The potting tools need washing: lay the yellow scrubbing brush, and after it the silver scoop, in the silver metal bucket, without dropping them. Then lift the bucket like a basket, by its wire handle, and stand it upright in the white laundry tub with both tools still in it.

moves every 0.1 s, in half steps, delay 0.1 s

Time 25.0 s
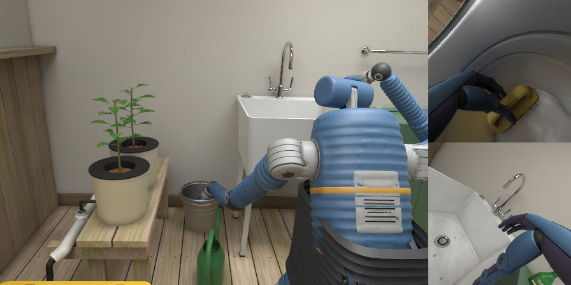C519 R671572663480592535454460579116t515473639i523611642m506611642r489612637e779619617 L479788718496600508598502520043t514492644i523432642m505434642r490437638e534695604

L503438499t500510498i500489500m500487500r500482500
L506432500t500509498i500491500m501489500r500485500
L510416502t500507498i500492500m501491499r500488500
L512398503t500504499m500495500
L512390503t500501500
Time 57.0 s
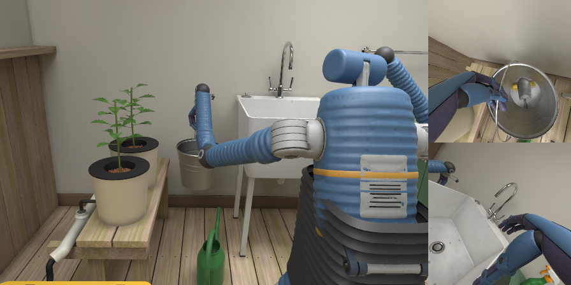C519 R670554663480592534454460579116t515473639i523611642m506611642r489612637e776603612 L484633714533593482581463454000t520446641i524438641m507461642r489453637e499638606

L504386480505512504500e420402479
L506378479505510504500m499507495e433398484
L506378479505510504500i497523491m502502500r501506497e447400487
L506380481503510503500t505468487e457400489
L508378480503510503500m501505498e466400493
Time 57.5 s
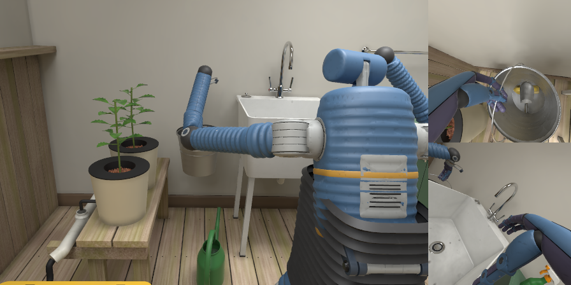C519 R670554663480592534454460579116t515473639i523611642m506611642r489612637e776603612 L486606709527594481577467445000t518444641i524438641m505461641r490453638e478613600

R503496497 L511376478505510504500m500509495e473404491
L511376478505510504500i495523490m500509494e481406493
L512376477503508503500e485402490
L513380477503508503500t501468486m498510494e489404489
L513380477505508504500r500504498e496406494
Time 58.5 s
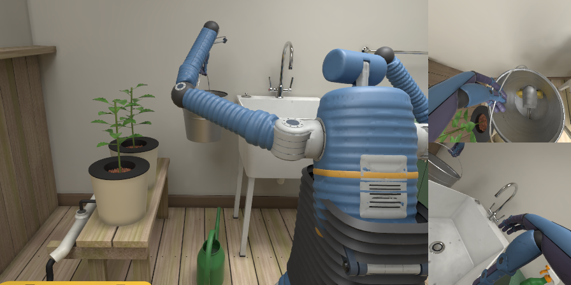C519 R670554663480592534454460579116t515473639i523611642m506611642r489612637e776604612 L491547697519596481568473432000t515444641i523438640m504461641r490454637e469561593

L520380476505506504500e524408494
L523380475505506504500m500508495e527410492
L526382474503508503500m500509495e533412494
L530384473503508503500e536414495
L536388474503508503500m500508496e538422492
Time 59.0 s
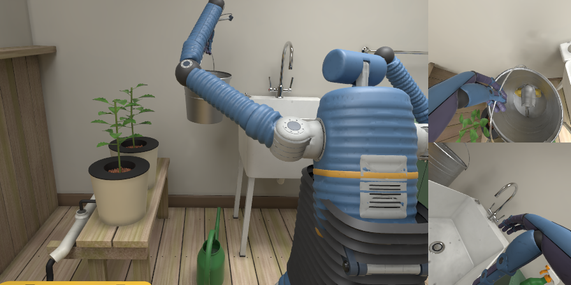C519 R670554663480592534454460579116t515473639i523611642m506611642r489612637e776604612 L497518691516597481564475427000t517444641i523438641m506460642r490454637e474537589

L543394474503510503500m499509495e541426490
L549402474504510501500e542432493
L557408476504510501500r500502499e543436494
L565416477503512503500e546442499
L572424475503512503500e545448501
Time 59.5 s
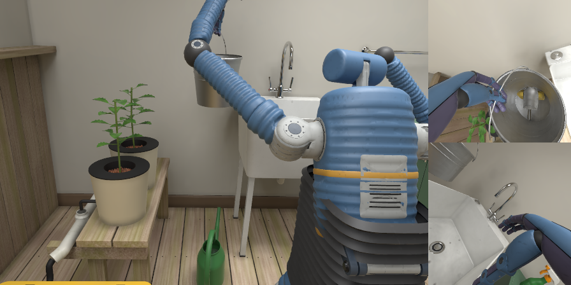C519 R670554663480592534454460579116t515473639i523611642m506611642r489612637e776604612 L509494685513597482557477421000t516444641i523438640m505460642r490454637e483517585

L580436478502512501500e544456503
L588446479502512501500e545458505
L596454481502512501500e545464507
L603462481502514501500e543472511
L604470482502514501500e543478517
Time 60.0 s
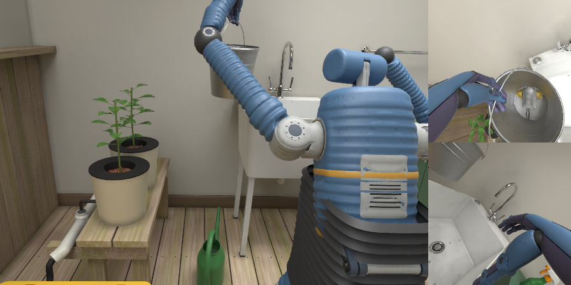C519 R670554663480592534454460579116t515473639i523611642m506611642r489612637e776604612 L532482680510598481547478415000t516444640i523438640m505460642r490454637e493504584

L606476482500514500500e545480518
L610482484500514500500e546478514
L608484483500514500500e545480516
L606488484500512500500e546486521
L598490486502512501500e545490522
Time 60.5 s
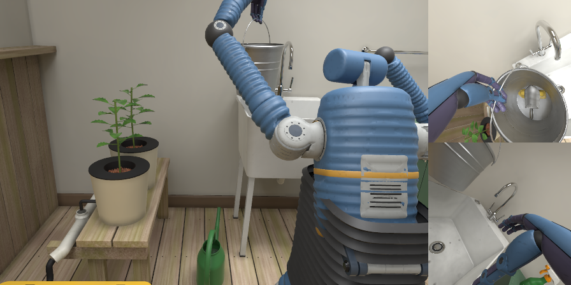C519 R671554663479592534454460579116t515473639i523611642m506611642r489612637e776603612 L561480675508597478535477409000t516444640i523438640m505460642r490454637e504498587

L587492488500512500500e543494522
L578492488500510500500e541496521
L569490489501508498500e537496519
L560490490503508499500e532496517
L547490491502506501500e528498516
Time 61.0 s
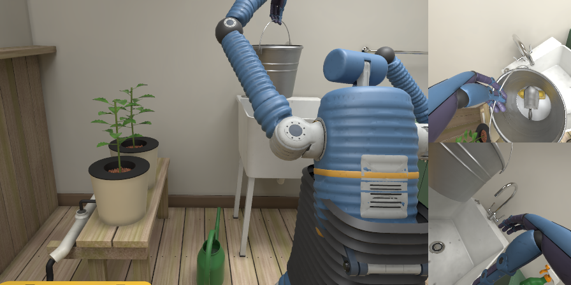C519 R671554663479592534454460579116t515473639i523611642m506611642r489612637e776603612 L584480673506597477527476407000t516444640i523438640m505460642r490454637e514495591

L538492492500504500500e527498513
L528492494501504498500e520502510
L519490495e515502510
L510490496e511502509
L504490495e509502506
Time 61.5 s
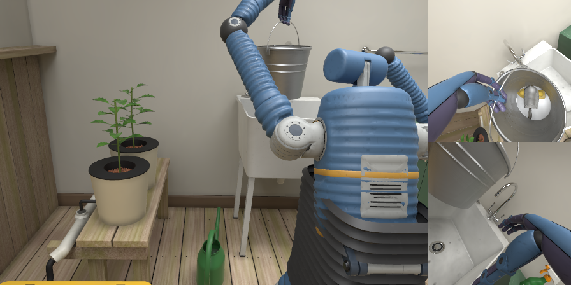C519 R671554663479592534454460579116t515473639i523611642m506611642r489612637e776603612 L593481672505597477523476406000t516444640i523438640m505460642r490454638e519494593

Le507504505
hold
hold
hold
hold
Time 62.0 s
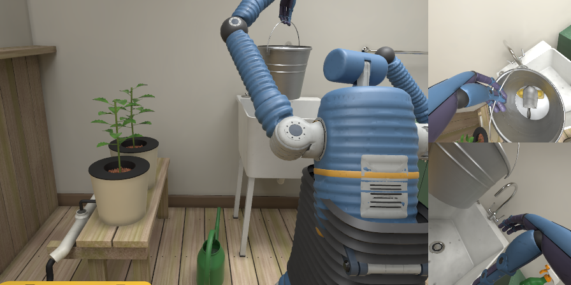C519 R671554663479592534454460579116t515473639i523611642m506611642r489612637e776603612 L593481672506597477523476406000t516444640i523438640m505460642r490454637e519494593

hold
L497490497
L495492496
L495490496502502501500
hold
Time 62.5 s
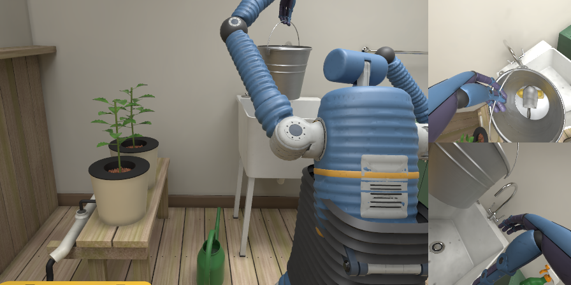C519 R671554663479592534454460579116t515473639i523611642m506611642r489612637e776603612 L593481671505597477523476406000t516444640i523438640m505460642r490454637e519494593

L497488497502500501500
hold
L497500497
L497526497
L497556497e466532510
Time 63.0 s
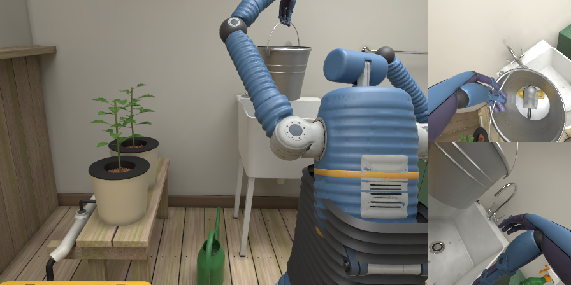C519 R671554663479592534454460579116t515473639i523611642m506611642r489612637e776603612 L593483671505597477523476406000t516444640i523438640m505460642r490454637e518494593

L496582499e454542512
L496596499e451550515
L497602497e452552513
L499602497e456550513
L499598497e461550512
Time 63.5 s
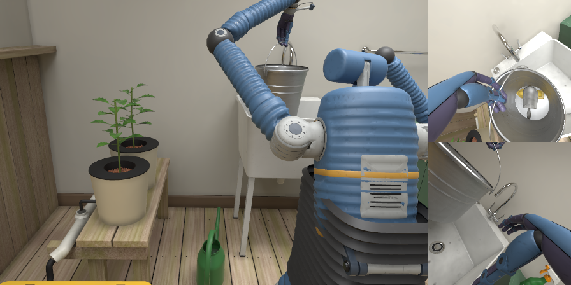C519 R671554663479592534454460579116t515473639i523611642m506611642r489612637e776604612 L593510671505597477523476405000t516444640i523438640m505460642r490454637e505505596

L499598497e464550514
L496602499e467550513
L498600499e470548511
L499598497e473550513
L499598497503498499500e476548512
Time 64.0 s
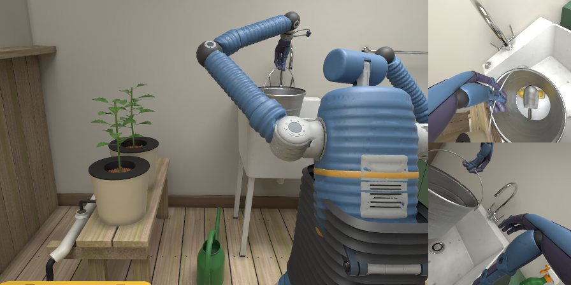C519 R671554663479592534454460579116t515473639i523611642m506611642r489612637e776604612 L593540671505597477522476406000t516444640i523438640m505460642r490454637e495518598

L499600497t505469487m501508496r500503498e478548513
L499594497e481546514
L499578497t504468487m500508496e487538512
L498560499m499508496e494528510
L498538499e496522509
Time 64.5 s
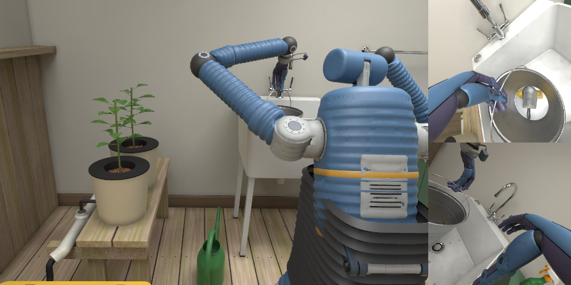C519 R671554663479592534454460579116t515473639i523611642m506611642r489612637e776603612 L592568671506597477523476406000t517444641i524438641m506460642r489454637e488530600

L499520497e499516508
L501514498e501516509
L501516498e501516509
L500516500e501512507
L499510497502500501500e502506505
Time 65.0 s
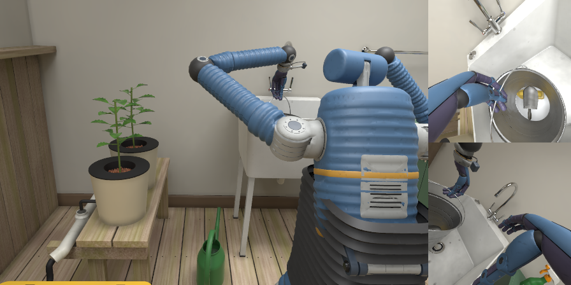C519 R671554663479592534454460579116t515473639i523611642m506611642r489612637e776604612 L592577671506597477523476406000t517444641i524438641m506459643r489455637e486535601

Lm499508495e502506505
hold
L496502499m499510493r500501500
hold
Lt504469486r500500501
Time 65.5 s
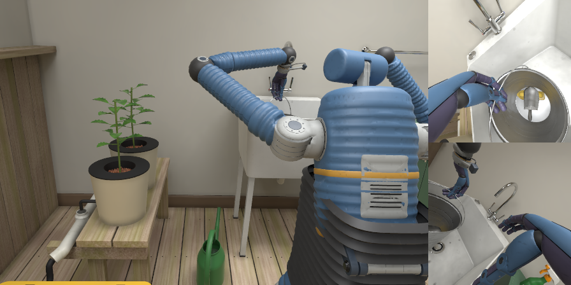C519 R671555663479592534454460579116t515473639i523611642m506611642r489612637e776604612 L593578672506597478523477405000t518444641i524438641m507461641r489456636e486535601

L498498495t500467485i496521492r500501500
L499506493498500499500t500476491i497514495m498506497
Lt500493499i499504499m499502499r500500499
Lt501501501i500499500m501500500r500499500
L497502497t502502501m501499500r500498500
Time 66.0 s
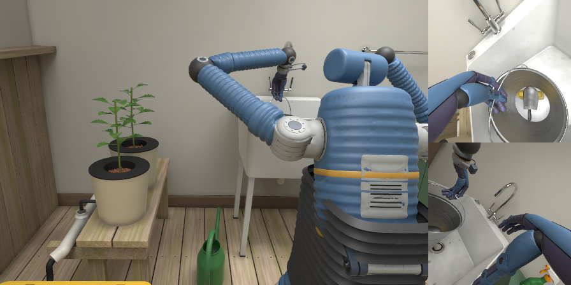C519 R671554663479592534454460579116t515473639i523611642m506611642r489612637e776604612 L593578672506597477523477405000t518444641i524436641m506461640r489457636e486535601

Lr500498500
Lt500501501i500500499m500499500r500498500
Lt499504501i500498500m501496500r500496500
Lt498516503i499494500m501490501r500490501
Lt496528503i499491501m501485502r500488501
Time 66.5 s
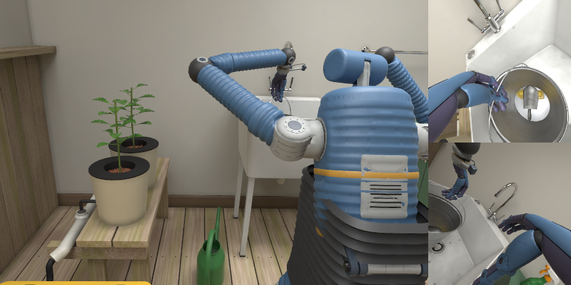C519 R671554663479592534454460579116t515473639i523611642m506611642r489612637e776604612 L592579671506597477523476406000t520447642i525433641m507459640r489452636e486535601

R499496497 Lt495529502i499488501m501483502r500488501
Lt496523500i499488500m500485501r500488500
Lt498515499i499488500m498485500r500488500
Lt499513499i499489500m498486500r500488500
Lt500513500i500489501m499487501r500489500
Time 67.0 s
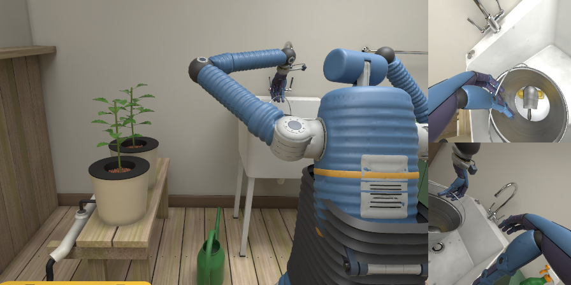C519 R671554663479592534454460579116t515473639i523611642m506611642r489612637e776604612 L592579671506597477523476406043t515482644i523415642m507434641r489432637e486535601

Lt500513499i500489500m500489501r500489500
Lt500512499i500490500m500489501r500490500
Li500494500m500493500
Lt500504499i500498500
Li500501500
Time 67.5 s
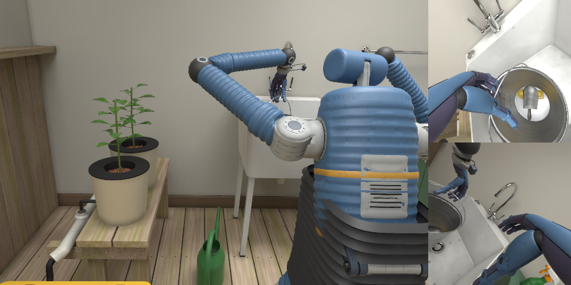C519 R671554663479592534454460579116t515473639i523611642m506611642r489612637e776604612 L592579671506597477523476406076t515500643i523400642m506417642r489417637e486535601

Li500503500
Li500503500
Li500503500
Li500503500
Li500503500
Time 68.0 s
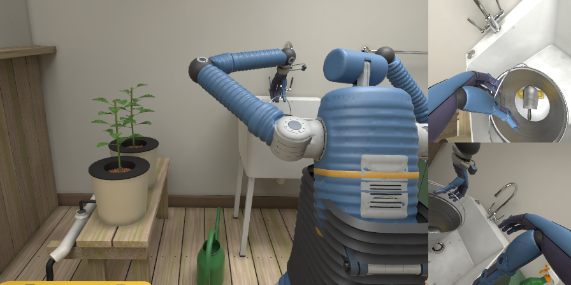C519 R671554663479592534454460579116t515473639i523611642m506611642r489612637e776604612 L592579671506597477523476406075t515501643i523404642m506417642r489417637e486535601

Li500503500
hold
Li500502500
Li500503500
Li500503500
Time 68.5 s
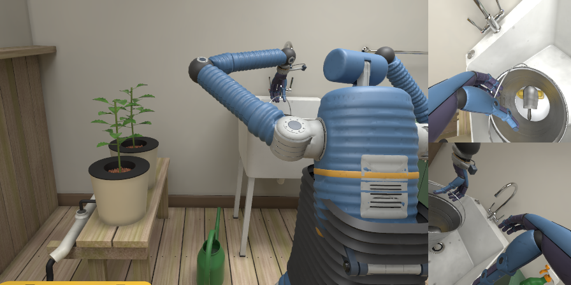C519 R671554663479592534454460579116t515473639i523611642m506611642r489612637e776604612 L592579671506597477523476406073t515501643i523408642m506417642r489417637e486535601

Li500503500
Li500503500
Li500503500
L498496499i500503500
L496494511i500503500
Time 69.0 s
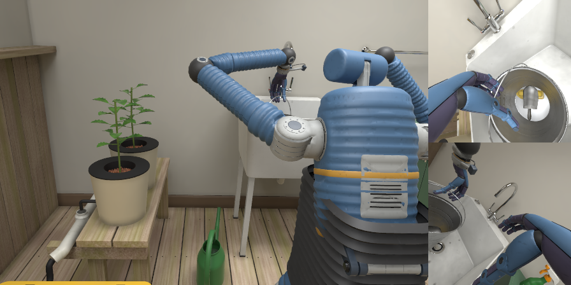C519 R671554663479592534454460579116t515473639i523611642m506611642r489612637e776604612 L592579671506597477523476406071t515501643i523413642m506417642r489417637e486535601

L494488521i500503500
L494472521i500503500
L495452517e516482504
L496434511
L496424509
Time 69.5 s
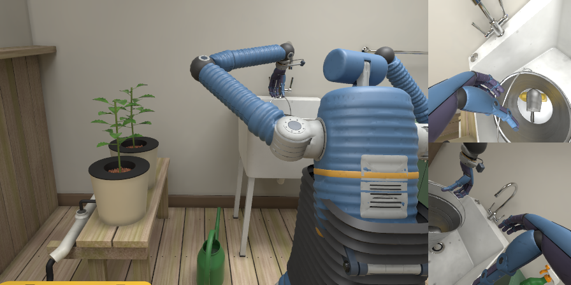C519 R671554663479592534454460579116t515473639i523611642m506611642r489612637e776604612 L591572677506597477523476406069t515501643i523417642m506417642r489417637e488534602

L497414507
L499406504e525466502
L498416499e522466498
L499436497e519476501
L498466499
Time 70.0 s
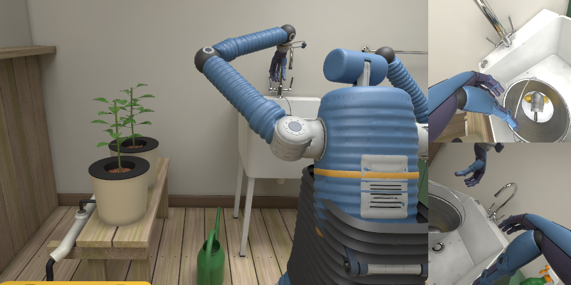C519 R671554662479592534454460579116t515473639i523611642m506611642r489612637e776604612 L591550678506597477523476406068t515501643i523417642m506417642r489417637e492525600

hold
hold
hold
hold
hold
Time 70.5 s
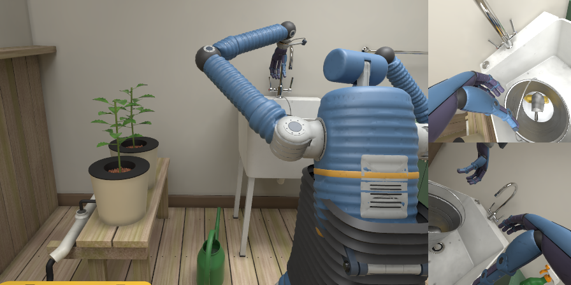C519 R671554663479592534454460579116t515473639i523611642m506611642r489612637e776604612 L591548678506597477523476406068t515501643i523417642m506417642r489417637e493523600

L501498498
hold
hold
hold
hold
